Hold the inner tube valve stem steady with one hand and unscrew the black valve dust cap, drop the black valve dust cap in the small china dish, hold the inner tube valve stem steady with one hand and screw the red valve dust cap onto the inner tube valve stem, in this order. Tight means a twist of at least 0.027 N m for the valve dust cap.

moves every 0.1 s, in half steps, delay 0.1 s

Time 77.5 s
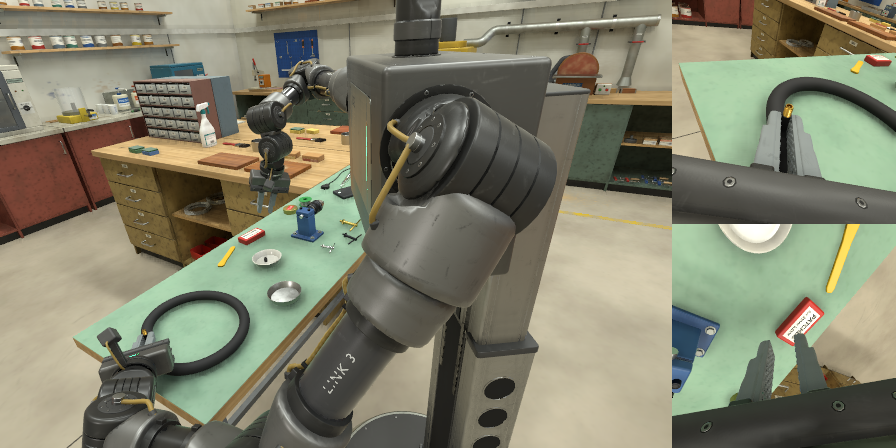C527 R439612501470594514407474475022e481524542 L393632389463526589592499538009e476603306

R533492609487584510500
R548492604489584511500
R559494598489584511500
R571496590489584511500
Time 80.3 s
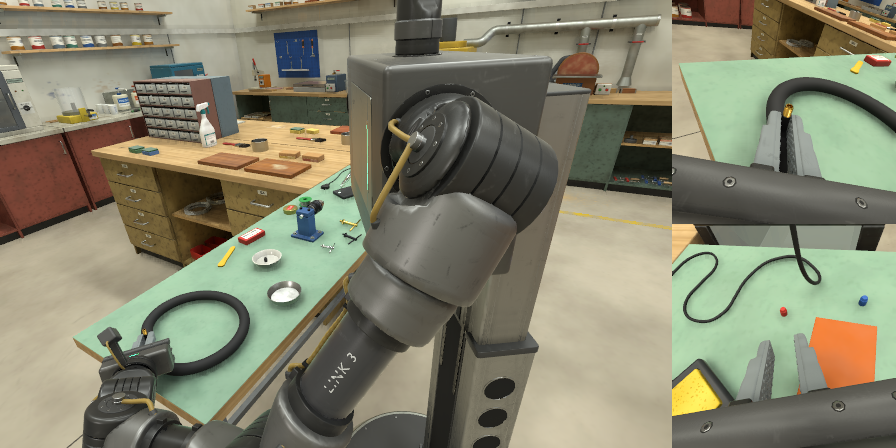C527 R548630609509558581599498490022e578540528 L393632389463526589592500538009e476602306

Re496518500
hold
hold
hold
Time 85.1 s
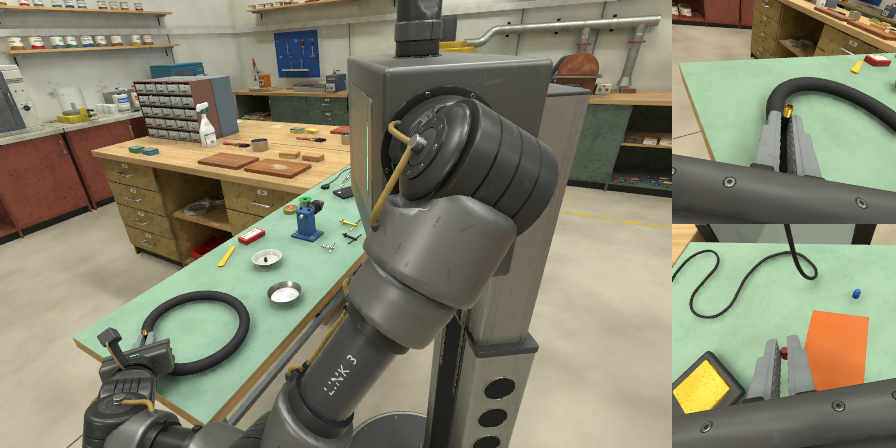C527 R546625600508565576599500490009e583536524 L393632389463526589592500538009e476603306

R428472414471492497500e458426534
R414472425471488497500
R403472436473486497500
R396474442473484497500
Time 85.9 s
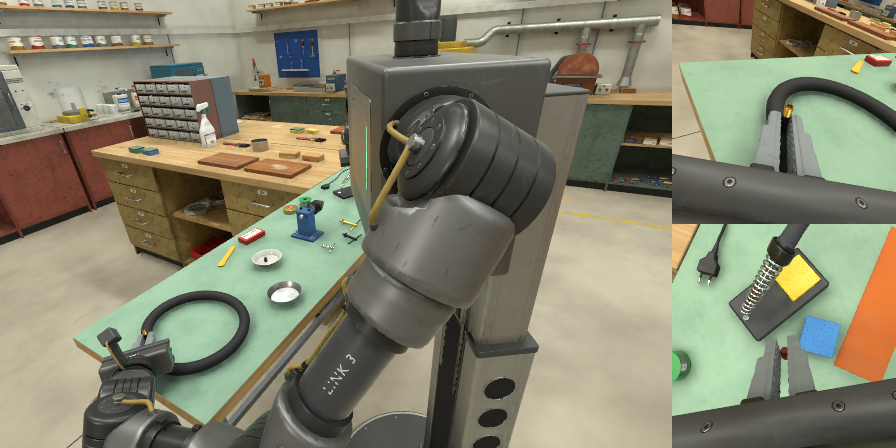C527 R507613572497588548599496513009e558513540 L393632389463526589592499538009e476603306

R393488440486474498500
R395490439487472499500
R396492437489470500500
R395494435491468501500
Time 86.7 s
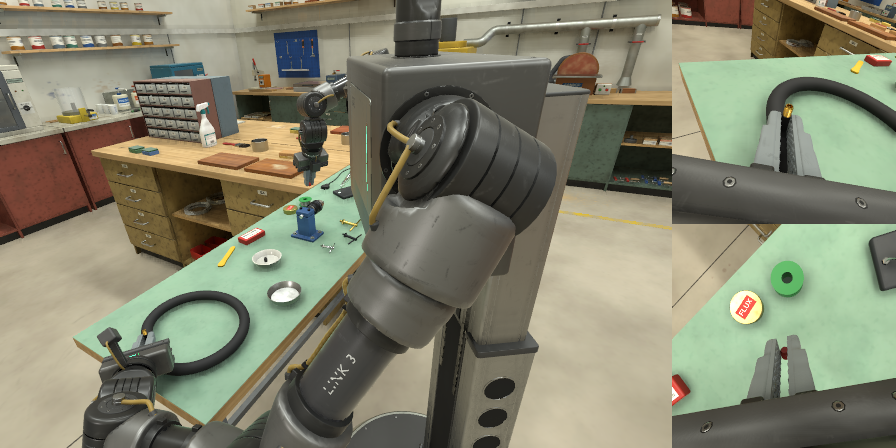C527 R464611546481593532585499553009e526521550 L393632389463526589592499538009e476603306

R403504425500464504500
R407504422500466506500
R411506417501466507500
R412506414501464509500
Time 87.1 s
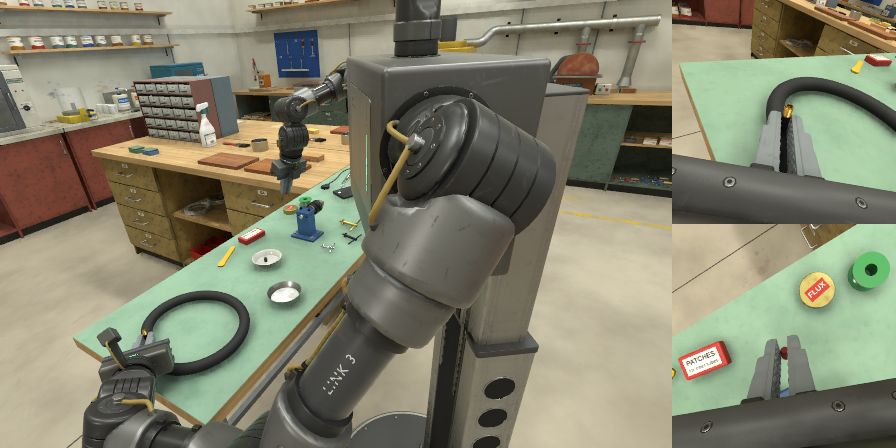C527 R447612532472592527571501570009e513525550 L393632389463526589592499538009e476603306

R416508411502464510500
R421510409502466512500
R425512404503466514500
R430512404503466514500e426528474
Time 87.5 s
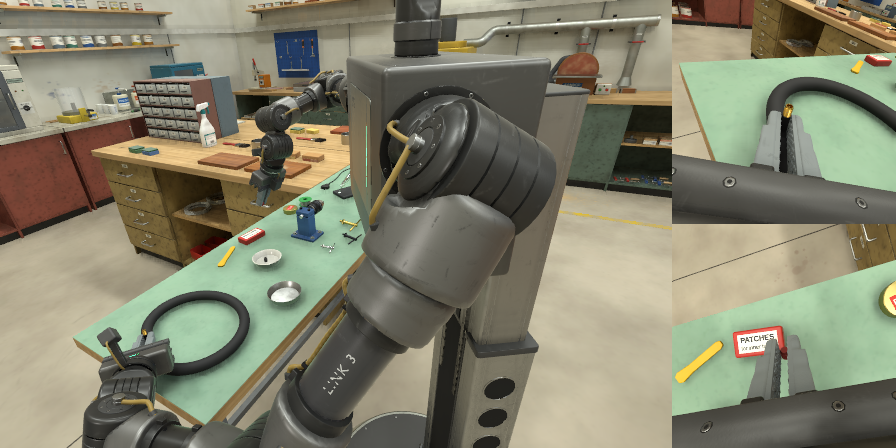C527 R430614514460589520552504586009e495532547 L393632389463526589592499538009e476603306

R433514401504468517500e427528472
R435514397505468519500
R440518395505468519500
R442518396505470519500
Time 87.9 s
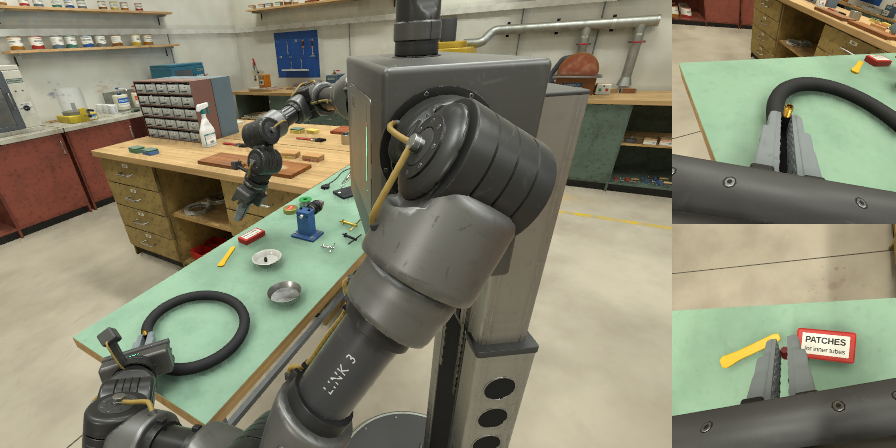C527 R416617494446583512530506595009e480538541 L393632389463526589592499538009e476603306

R444520394506470522500
R444520394506472522500
R447524393505472524500
R449526394505474524500
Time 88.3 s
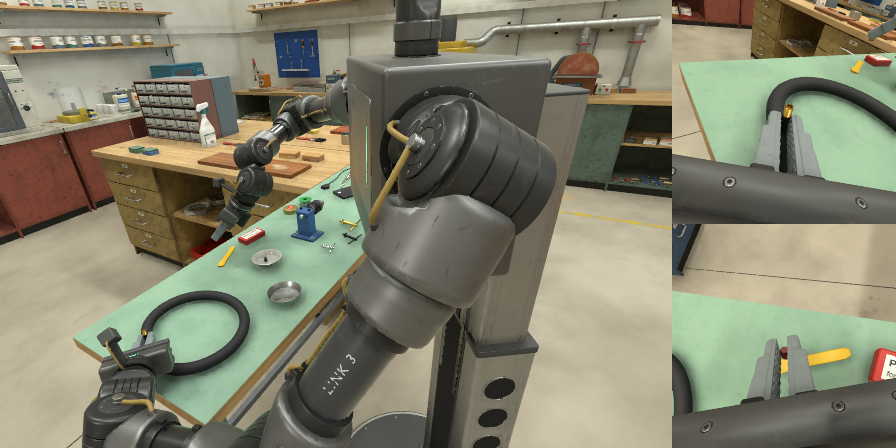C527 R404621472433574503509504600009e469549533 L393632389463526589592499538009e476603306

R453528400505476524500
R457530406504478526500e498592452
R465538418503484525500e501594446
R473544435500488522500
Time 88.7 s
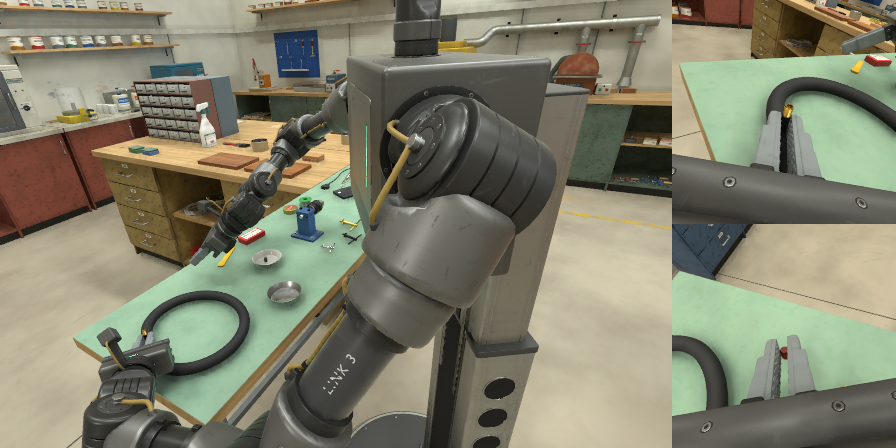C527 R395628451423563494492500600009e465564524 L393632389463526589592499538009e476603306

R482542456499492517500
R488538471500494511500
R495532487
R498524495
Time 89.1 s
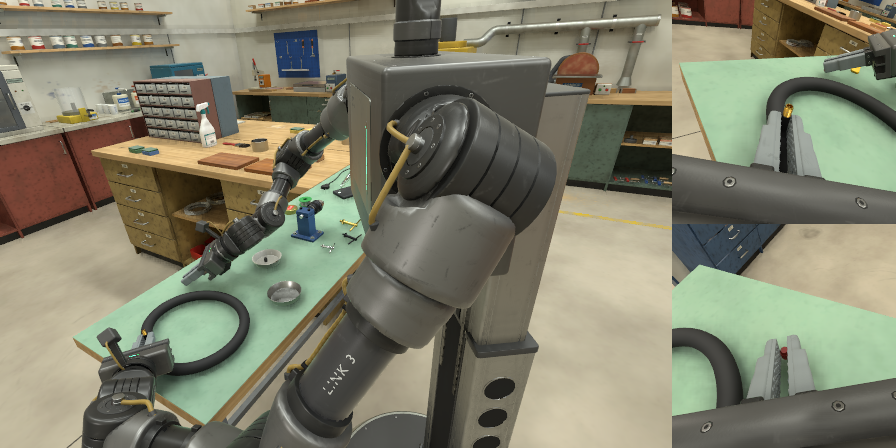C527 R391636443417555489487499599009e463576514 L393632389463526589592499538009e476603306

R500516500499500502500
R501506498
hold
hold
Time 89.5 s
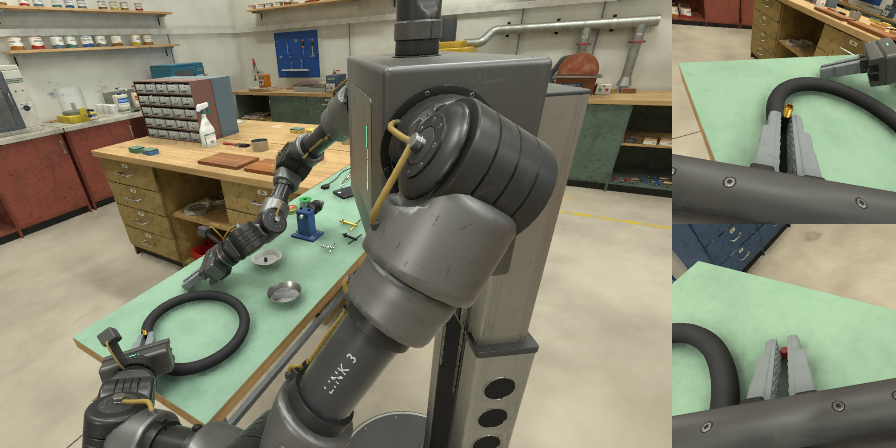C527 R391638442416554489487500599009e464579512 L393632389463526589592500538009e476603306

R501502498501500498517
hold
hold
R500502500
hold
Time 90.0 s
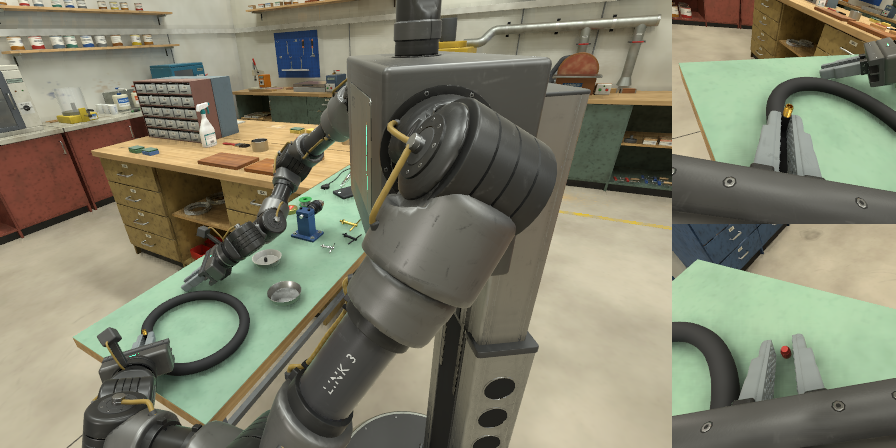C527 R391639442417555490487499599025e464579512 L393632389463526589592499538009e476603306

hold
R500500500506496496500
R501500498521486487500
R501502498535476478500
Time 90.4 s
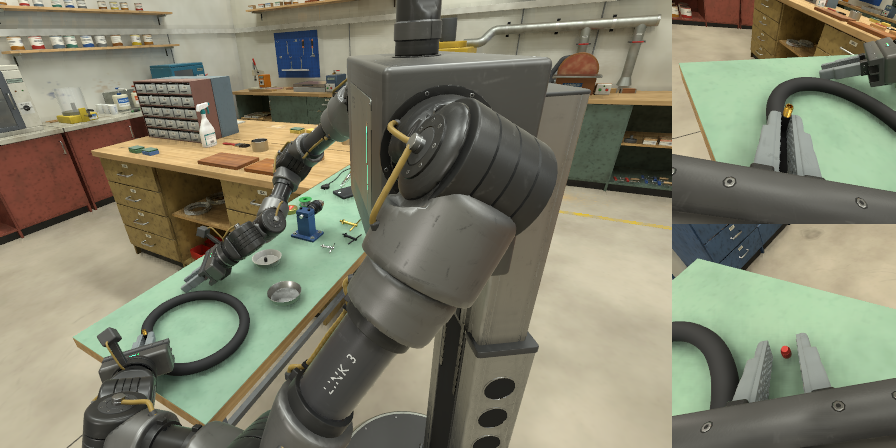C527 R391639442418555489486498599026e463578513 L393632389463526589592499538009e476603306

R503502499541470474500
R506504502539466473500
R507506505538464472500
R508508506538464472500
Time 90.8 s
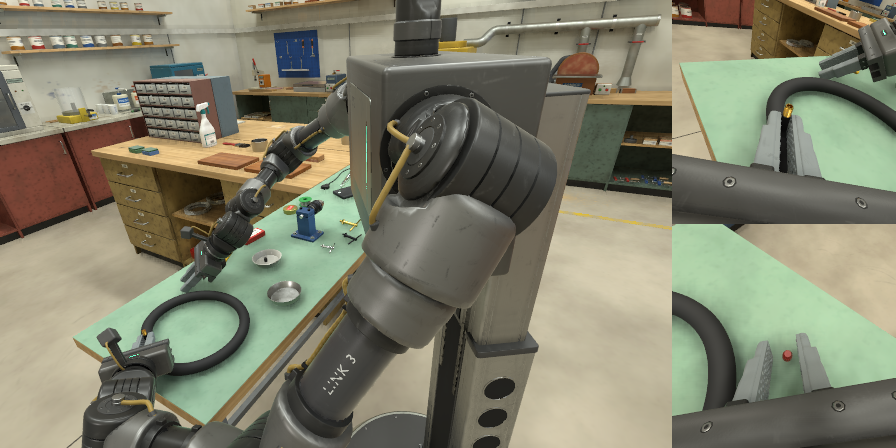C527 R391638441430570490465478591026e458571513 L393632389463526589592499538009e476603306

R508508506536462472500
R508510508534460471500
R508510508531458472500
R508510508529456471500
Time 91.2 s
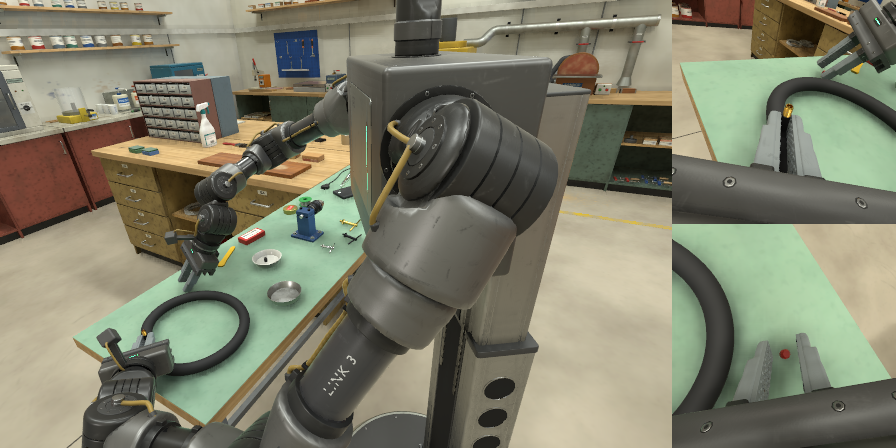C527 R391638441447584492439468572026e449565506 L393632389463526589592499538009e476603306

R508512508528456470500
R506512507525456471500
R506510507521454470500
R504510506519452469500
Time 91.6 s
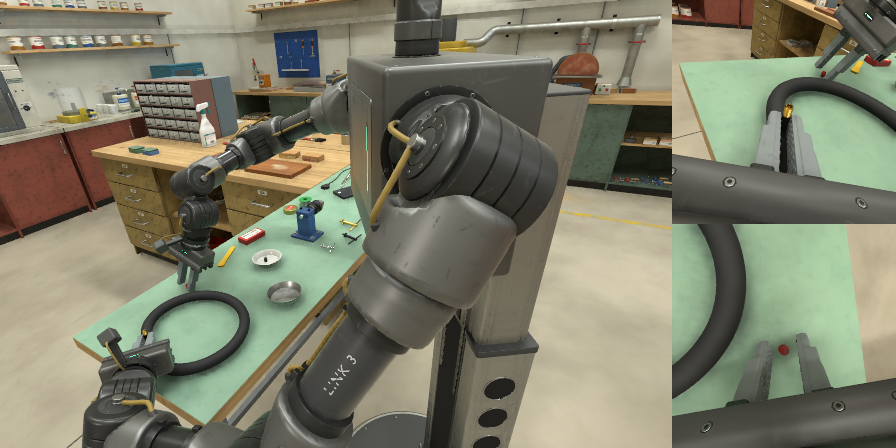C527 R392639442469595496413473541026e439558497 L393632389463526589592499538009e476603306

R502510505517452470500
R503510503512452470500e465464449
R504508502510452470500e467460445
R501506503506458474500e471466449
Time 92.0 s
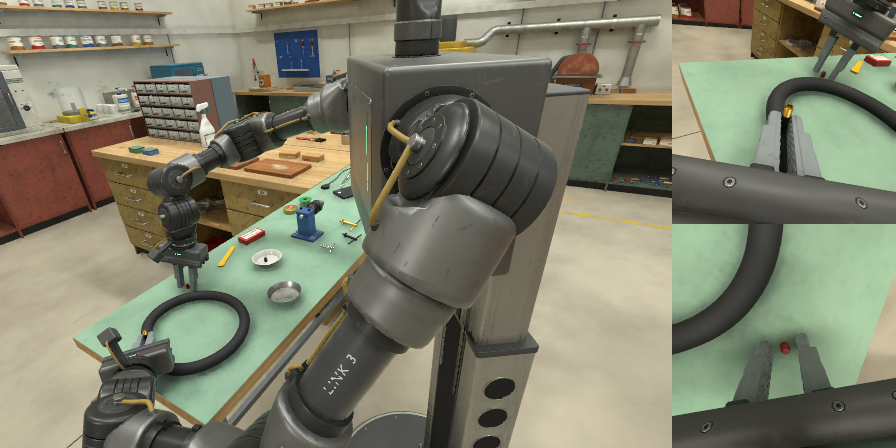C527 R393640442488599498401489512026e434553490 L393632389463526589592499538009e476603306

R499504502504476486500
hold
R500500500500498500500
hold
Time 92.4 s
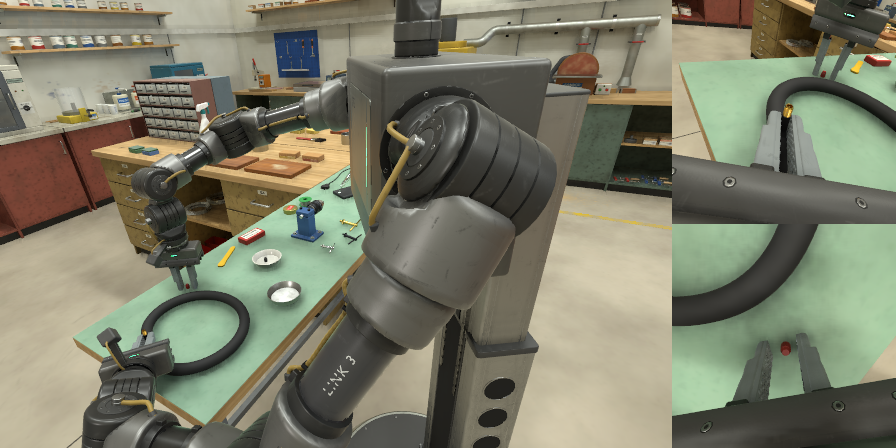C527 R393641443500600501400501492026e430549483 L393632389463526589592499538009e476603306

hold
R498498499499500502500
R496494498499500502474
hold
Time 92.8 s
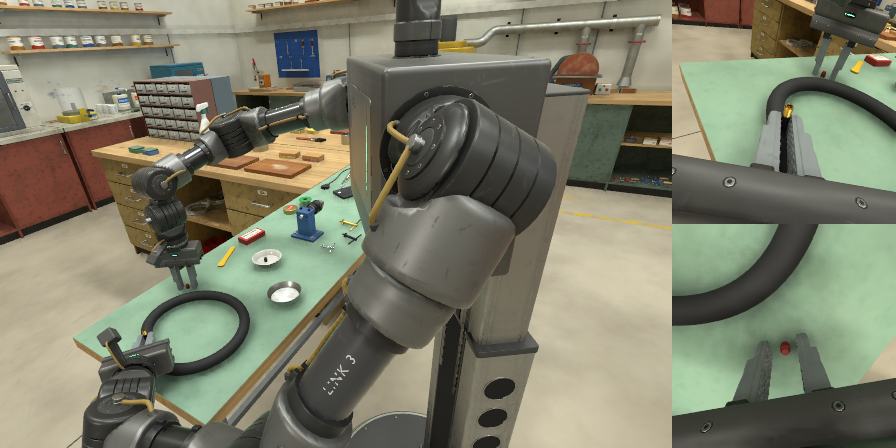C527 R393640443500600500400500492026e430549483 L393632389463526589592499538009e476603306

hold
hold
hold
hold
R501478498500498500500e498476506
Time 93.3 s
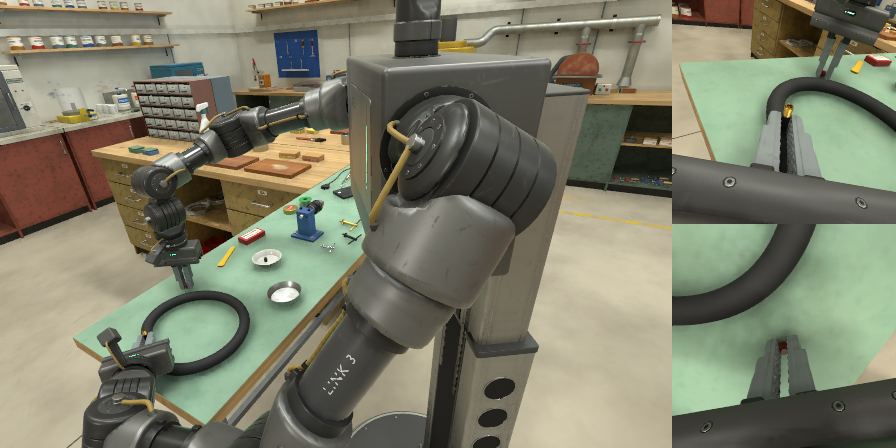C527 R392640442500600500400500492009e430549483 L393632389463526589592499538009e476603306

R500454494500496500500e493452506
R499430482500492500500e485426494
R502420470500486500500e482410482
R502420449500482500500e482408464
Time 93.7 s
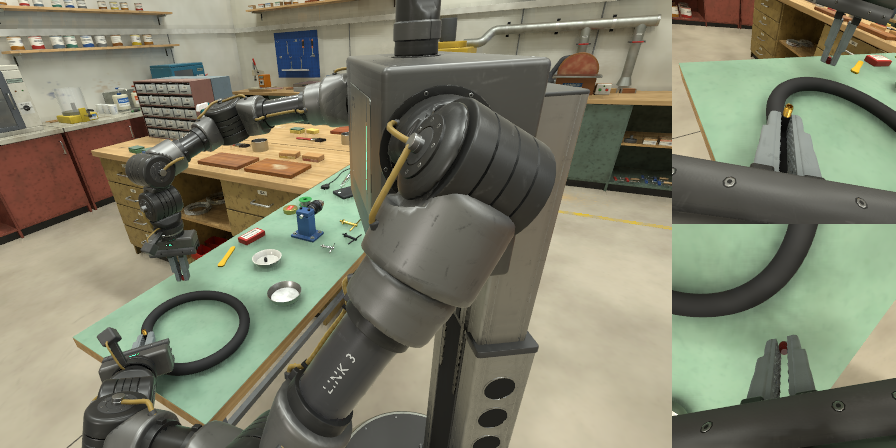C527 R392628439499600500401499486009e428535482 L393632389463526589592499538009e476603306

R503430430501480498500e482432445
R504448413501478498500e484446424
R502464406501476498500e485456416
R503478399500476500500e489472411
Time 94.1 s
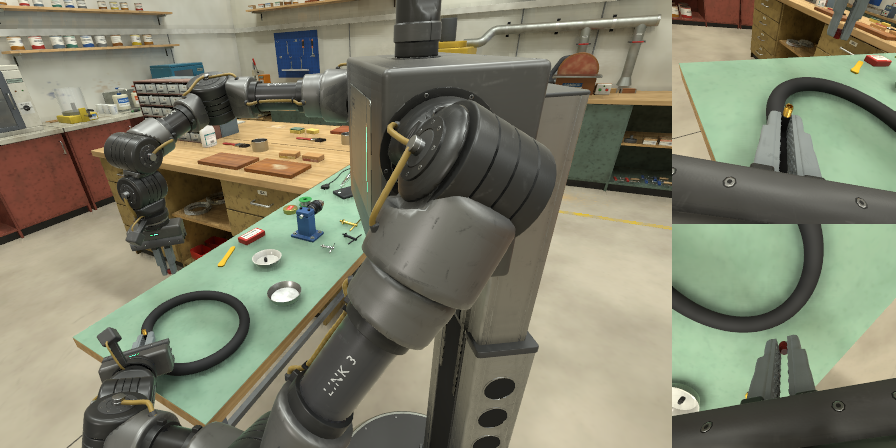C527 R393617425500600500404500473009e425525473 L393632389463526589592499538009e476603306

R504488398500476500500e493490408 Le501500498
R502492397500476500500
R501498399498474499500
R503506408497474501500
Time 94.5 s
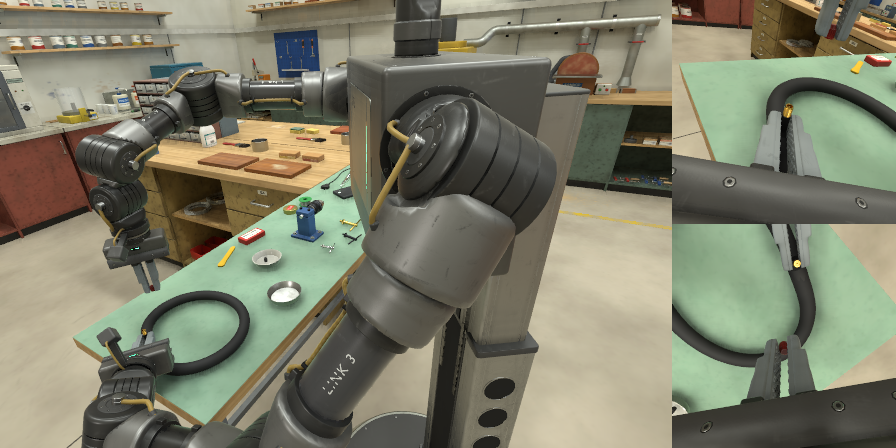C527 R393615402501600500411500455009e424522449 L393632389463526589592499538009e476603306

R503510421499474502500
R502516442500478500500
R500522463500480500500
R501516483
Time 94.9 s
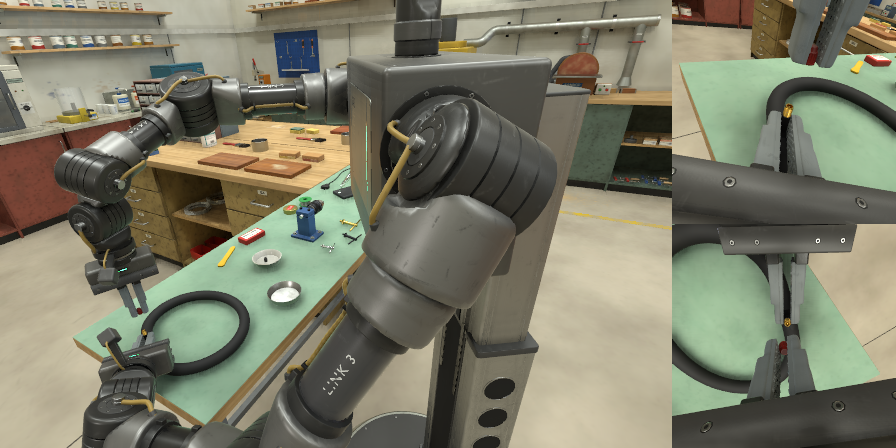C527 R393617390500600500418500442009e425523437 L393632389463526589592499538009e476603306

hold
R500500500
hold
hold
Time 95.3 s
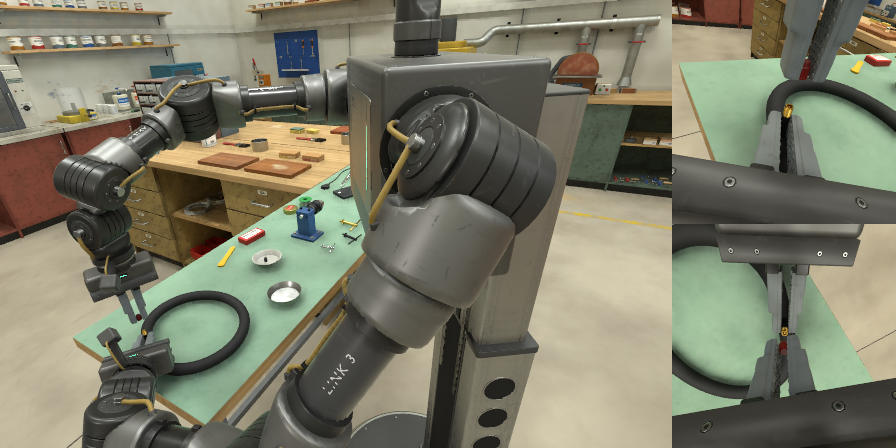C527 R393619388500600500420500439009e426524435 L393632389463526589592499538009e476603306

hold
R500516500500476500500
R500530500500454500500
R500534500500456500500
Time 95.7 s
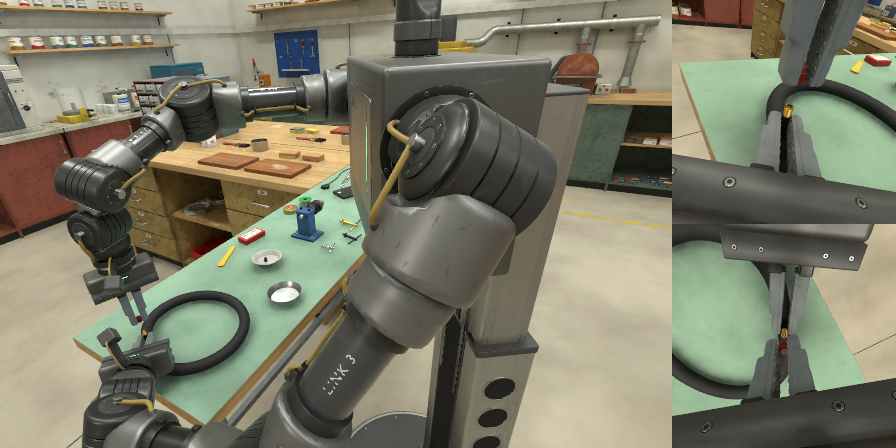C527 R393622388500600500431500428009e426526434 L393632389463526589592499538009e476603306

R500526500500472500500
R500518500500486500500
R502512501
R500508500
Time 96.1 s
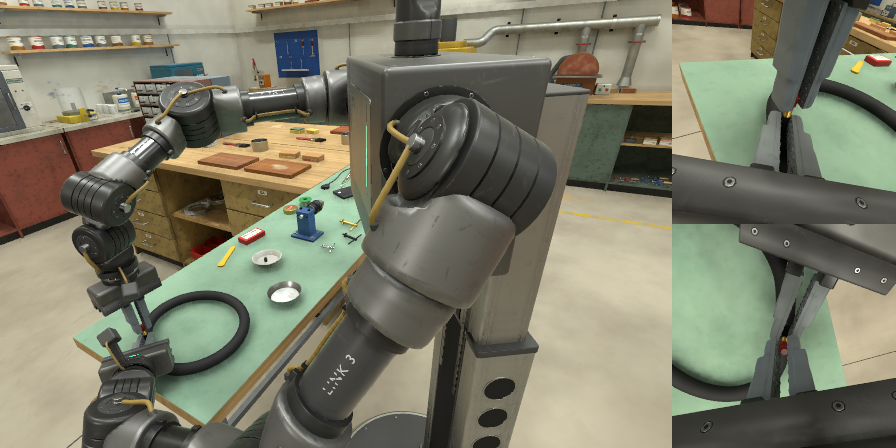C527 R393626388500600500441500419009e426528432 L393632389463526589592499538009e476603306

hold
hold
R500500500502544501500
R500500500500590500500
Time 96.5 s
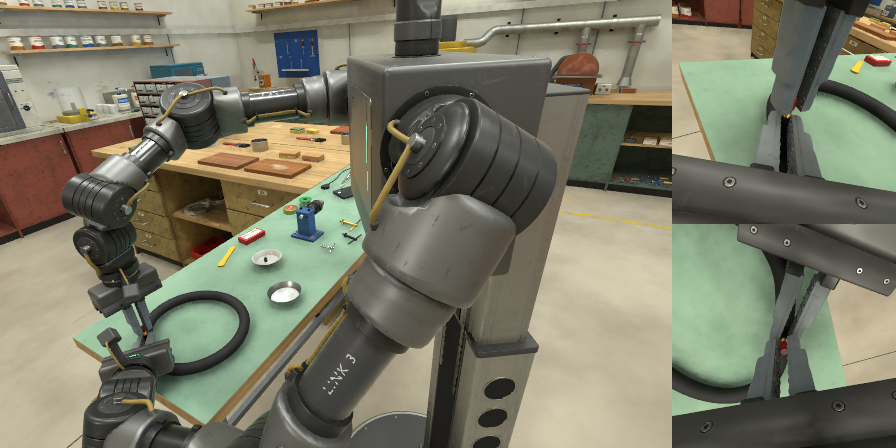C527 R393626388500600500439500421009e426528432 L393632389463526589592499538009e476603306

R500500500500614500500
R500500500500616500500
R500500500500616500500
R500502500500616500500e503514503
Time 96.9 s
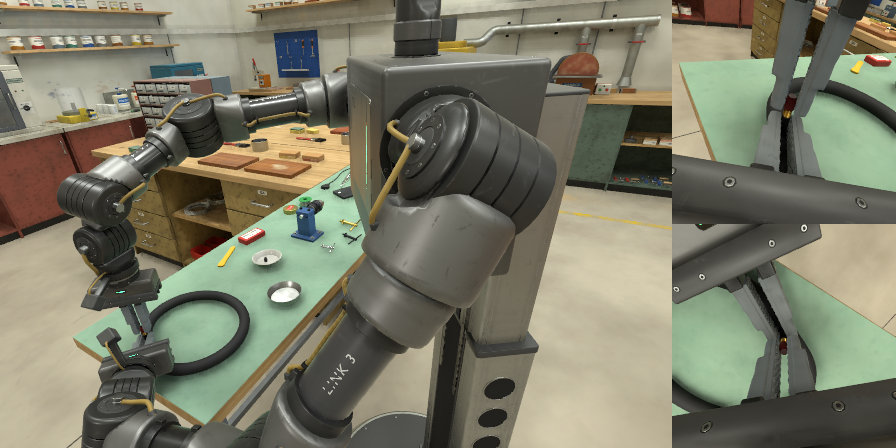C527 R393626388500600500401500487009e426533433 L393632389463526589592499538009e476603306

R500502500498614499500e500502504
R502500501500616500500e500496500
R502500501500614500500e498502499
R500500500500614500500e502500501
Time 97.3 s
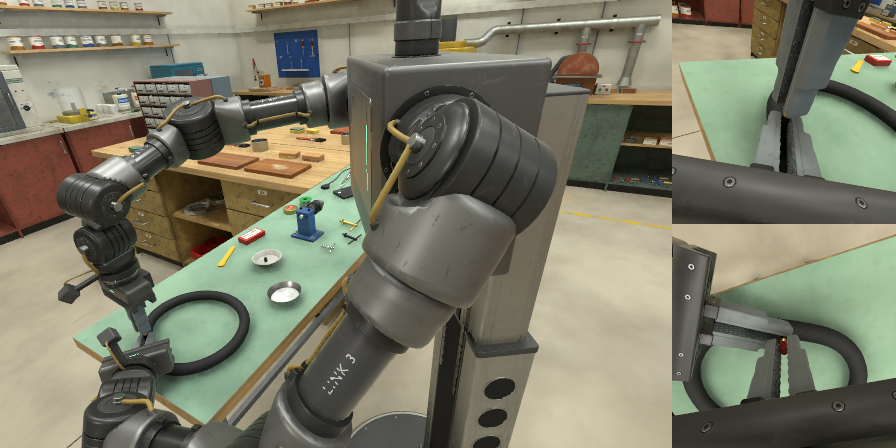C527 R393626388500600500423499564009e426534434 L393632389463526589592499538009e476603306

R500502500498616499500e498500499
R500502500498616499500e498500499
R502500501498616499500e497502501
R500500500500616500500e502500501
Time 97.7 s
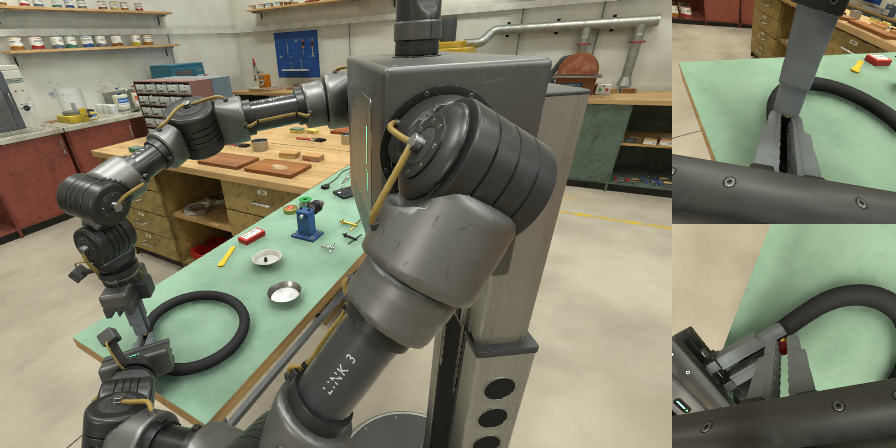C527 R393626388500600500493500600009e426534434 L393632389463526589592499538009e476603306

R500502500500616500500e501500498
R502502501500616500500e501506503
R502502501498614499500e500504506
R502502501498614499500e497500501
